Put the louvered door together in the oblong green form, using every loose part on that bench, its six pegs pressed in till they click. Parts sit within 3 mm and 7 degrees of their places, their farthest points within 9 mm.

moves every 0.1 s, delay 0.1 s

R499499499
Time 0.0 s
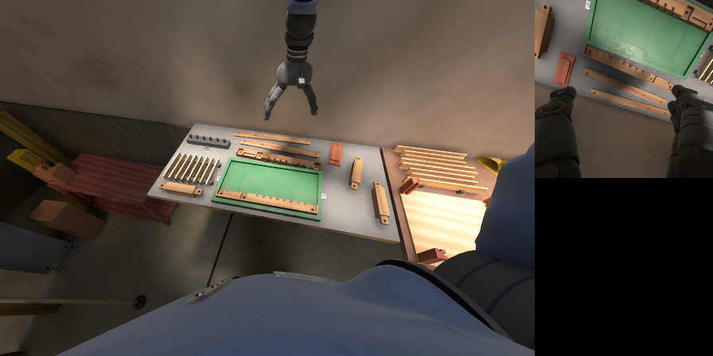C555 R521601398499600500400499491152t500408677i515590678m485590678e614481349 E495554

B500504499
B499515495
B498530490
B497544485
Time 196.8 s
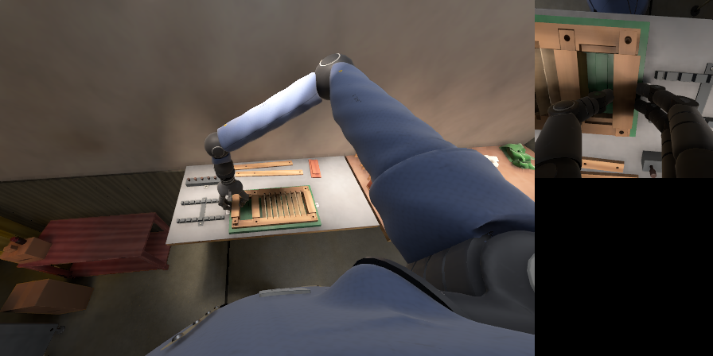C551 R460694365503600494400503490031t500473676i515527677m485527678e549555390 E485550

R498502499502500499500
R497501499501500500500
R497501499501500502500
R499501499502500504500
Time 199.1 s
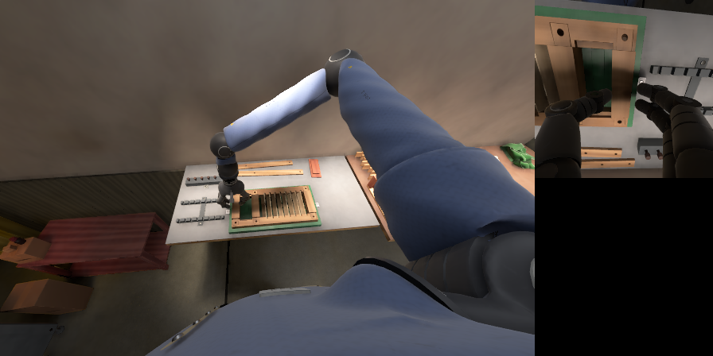C551 R459689366494600502401494491039t500469676i515531677m485531678e555552390 E485550

R482498522498500506500t500498500i500502501
R482501521498500506500e506505501
R485502518499500505500
R490504511
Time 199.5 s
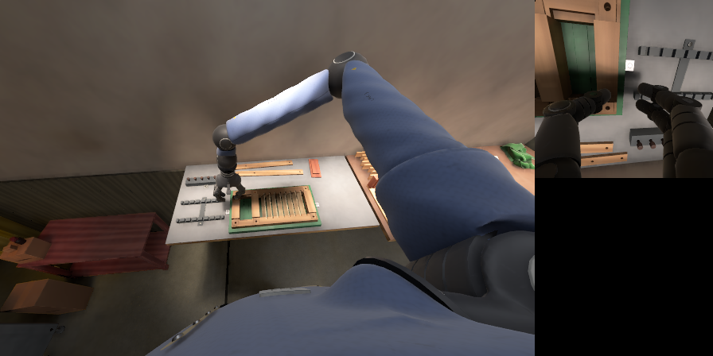C551 R451689375486599499401486491043t500467676i515532678m485532678e558554390 E485550

R495508504
R498510500
R499510500t500499501
R499511502
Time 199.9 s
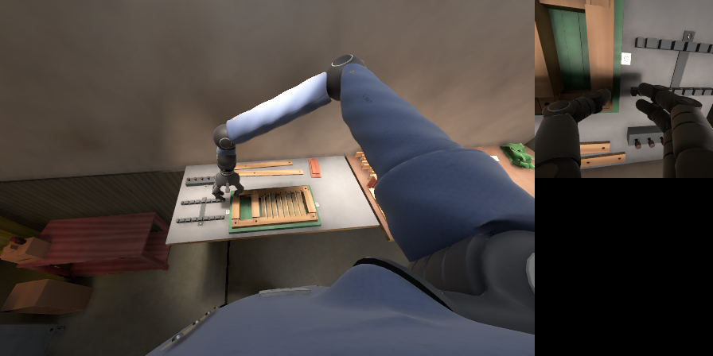C551 R450691378485599499401485491042t500467675i515533678m485532678e557556390 E485550

R498511504t500497502
hold
Rt500495503
Rt500494504
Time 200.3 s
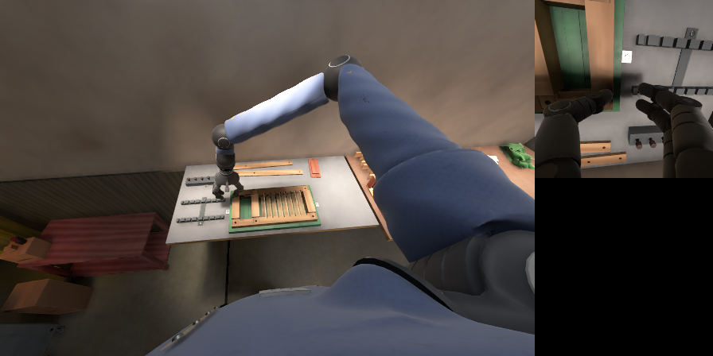C551 R449692380487599499401487491040t500470674i515533678m485532678e555556391 E485550

Rt500492504
R499509499
R499504499501499500500t500491504
R499498499501499497500t500490504
R499491499501499495500t500490504
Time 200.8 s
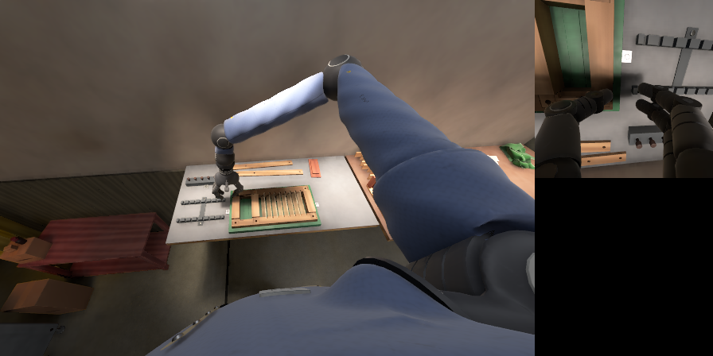C551 R449692380488599499401488491040t500469676i515533678m485532678e554555391 E485550

R499486498501500494500t500492502
R500483497501500493500t500501499
R500486497501500494500t500505498e482488499
R499492497t500505498e489493499
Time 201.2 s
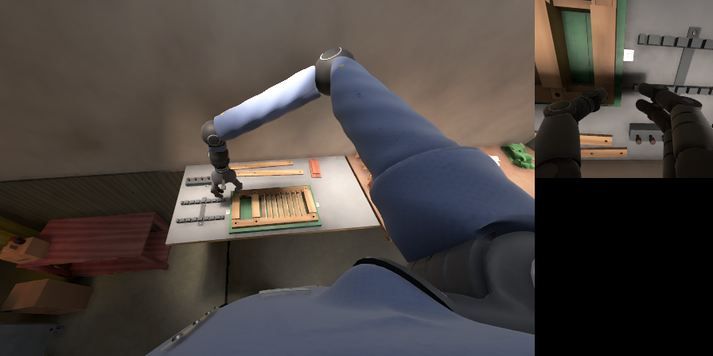C551 R450687379497600500400497491049t500460679i515533678m485532678e547550389 E485550

Re496497501
Rt500502499
hold
hold
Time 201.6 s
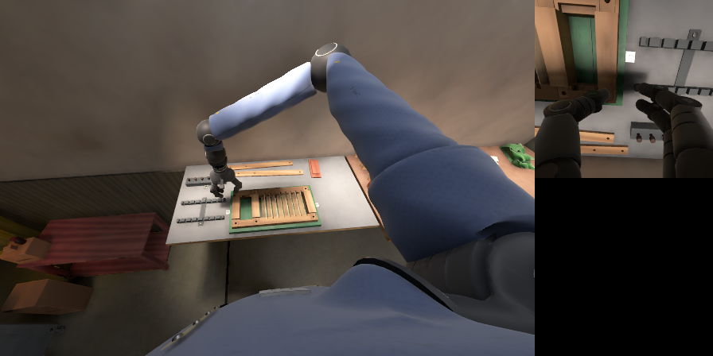C551 R450686379500600500400500491044t500465677i515533678m485532678e544549389 E485550

hold
hold
R498499498
hold
hold
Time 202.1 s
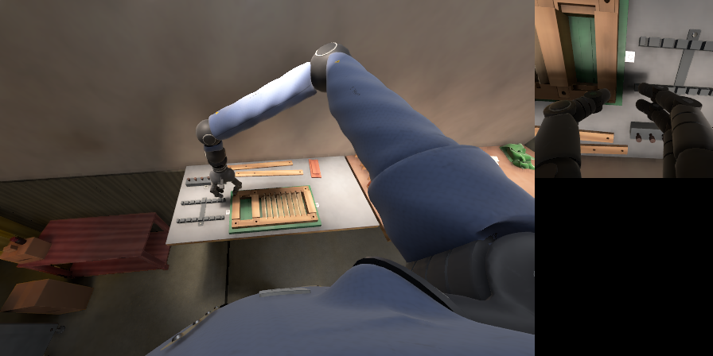C551 R450686379500600500400500491044t500466677i515533678m485532678e544549389 E485550

hold
Rt500497501i500503501m500503501
Rt500484504i500517504m500517504
Rt500467505i500537504m500538504
Rt500451500i500543501m500544501
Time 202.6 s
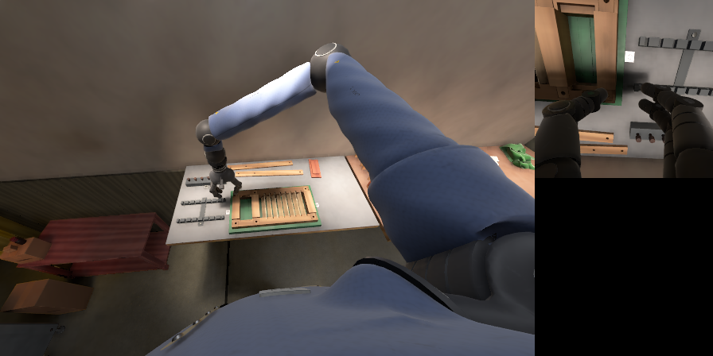C551 R449686379500600500400500491065t500456680i515543681m485543681e544549389 E485550

Rt500459496i500539496m500539496
Rt500479496i500524495m500523495
Rt500489496
hold
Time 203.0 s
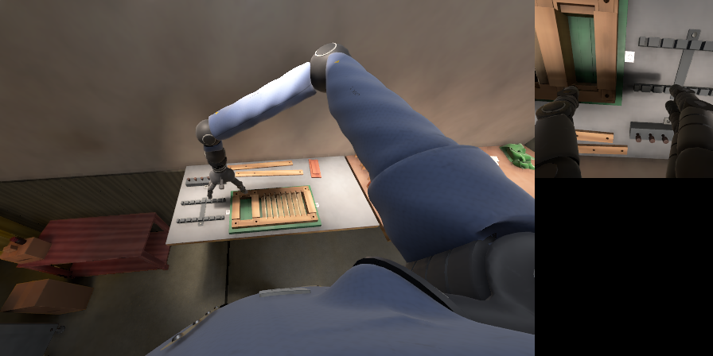C551 R449686379500600500400500491152t500411678i515588679m485588679e544549389 E485550

Rt500497498
R499495499t500509500i500492500m500492500
R499488499t500513500i500488500m500488500
R503481500t500512500i500489499m500489499
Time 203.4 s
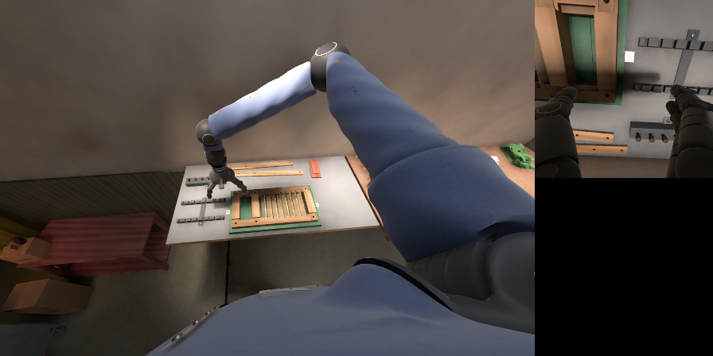C551 R449685379500600500400500491149t500413677i515585679m485584679e544548389 E485550

R509479503t500509499i500490499m500490499
R518484507500501499500t500507500i500489500m500489500
R527493512t500506500i500488500m500488500
R533499516500501500500t500506500i500488500m500488500e532497500
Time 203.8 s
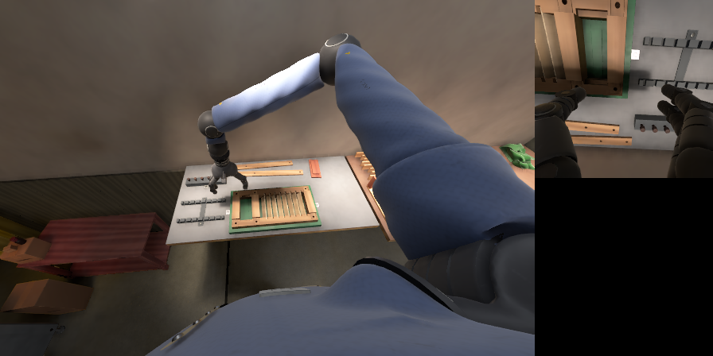C551 R455678381500600500400500491122t500426677i515570678m485569678e549544390 E485550

R535502517500501500500t500507500i500488500m500488500e533498499
R535502516500501500500t500508500i500488500m500488500e535498499
R534503515500501500500t500508500i500488500m500488500e533501498
R534502517t500509500i500488498m500488497
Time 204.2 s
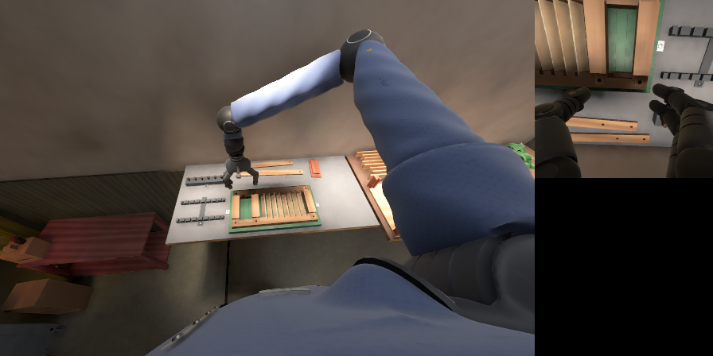C551 R469680388499600500400499493098t500434677i515555678m485554678e563543389 E485550

R536505515500501499500t500509500i500488492m500488491
R535501517t500510500i500488487m500487485
R534502516500501500500t500510500i500488485m500489486e530500495
R534502516500501500500t500511495i500496492m500496492e531499494
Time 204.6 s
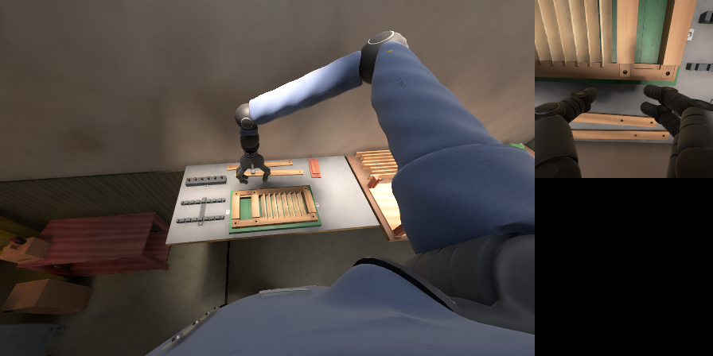C551 R484681396500600500400500494069t500446677i515538667m485537666e577542388 E485550

R535502516t500512489i500497495m500498497e528499494
R534503516500501500500t500512484
R534502517501502500500t500510490i500500499m500500499
R535504515t500505501i500496499m500496499
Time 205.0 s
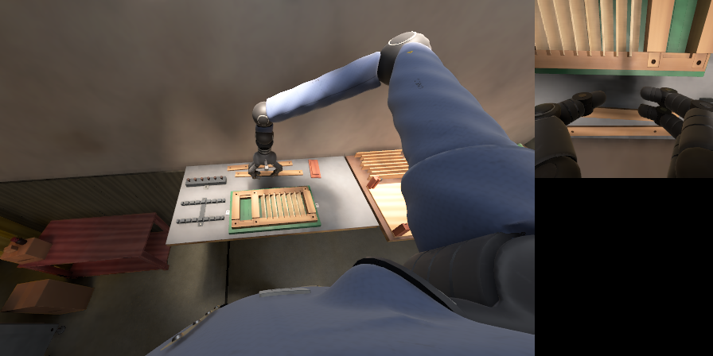C551 R499683403499600500400499495048t500462663i515533660m485534661e589542385 E485550

R535501516t500498501i500499500m500499500e525500492
R535502516500501499500t500500498m500499500e524499492
R534502516t500503496i500498499m500498499e523501492
R535502516500501500500t500501497i500501500m500501500e524503491
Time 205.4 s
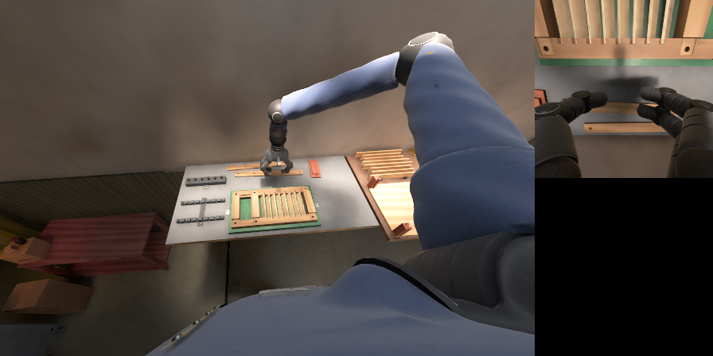C551 R513684411500600500400500497045t500464662i515532660m485532660e600541381 E485550

R534502516500501500500t500500497e523502491
R535503516e522503491
R535502516501501500500t500500499e521503491
R534501516501502500500e520502491
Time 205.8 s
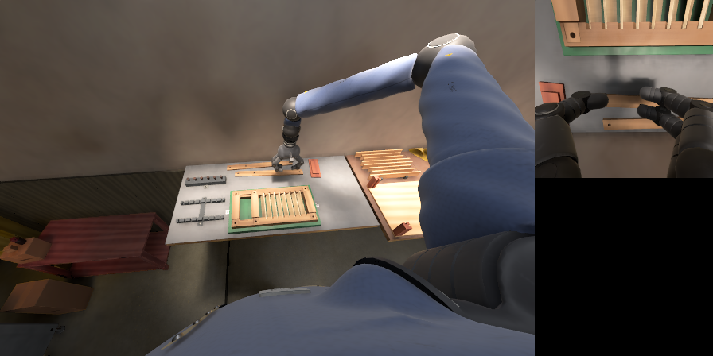C551 R528686418500600500400500498044t500465658i515532660m485532660e610542377 E485550

R534502516e517503492
R535503516e516504492
R534501517500501500500
R534502516e518511491
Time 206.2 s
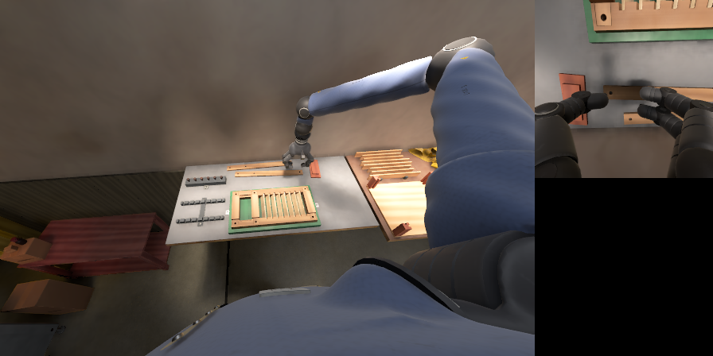C551 R543688425500600500400500500044t500465658i515532660m485532660e618542374 E485550

R534501516e519517490
R535503515501501499500
R535503515501502499500
R533502517
